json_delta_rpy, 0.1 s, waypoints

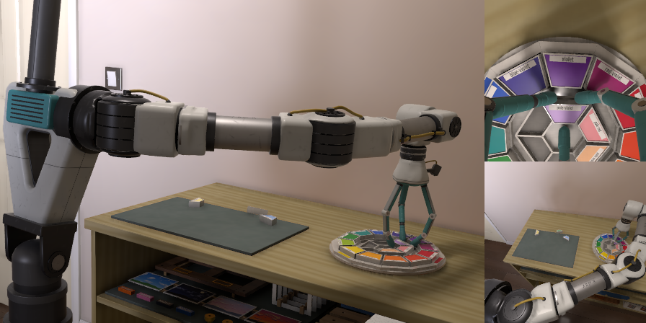R 636 -568 31, 0 0 -100, -82 -57 0, 37, tips 0 -18 198, 16 11 198, -33 18 200. Base. Camera -776 -1072 494, 80 56 -19, 58 -81 4

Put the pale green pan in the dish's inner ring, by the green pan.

{"arm": {"position": {"x": 0.1, "y": -0.6, "z": -0.2}, "rotation": {"roll": 0.3, "pitch": -0.1, "yaw": -0.3}, "grip": 0.24, "thumb": {"thumb_x": 0.0, "thumb_y": -4.0, "thumb_z": 0.2}, "index": {"index_x": 2.9, "index_y": 0.5, "index_z": 0.9}, "middle": {"middle_x": 0.0, "middle_y": 1.0, "middle_z": 0.0}}, "base": {"forward": -0.1, "left": -0.6, "turn_left": 0.0}}
